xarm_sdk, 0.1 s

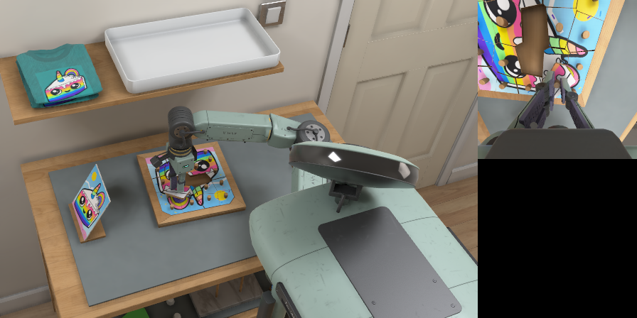R 659 160 76, -1 0 -100, -100 -5 1, 9. Base. Camera -505 615 1463, 62 -34 -71, -40 -91 9
arm.set_servo_cartesian([659.4, 160.4, 76.0, 179.5, -0.1, -87.0])
arm.set_gripper_position(67)
base.move(0.0, 0.0, 0.0)

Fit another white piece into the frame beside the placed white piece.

arm.set_servo_cartesian([691.8, 143.2, 76.5, 180.2, -0.1, -66.1])
arm.set_gripper_position(45)
base.move(0.0, 0.1, 0.0)
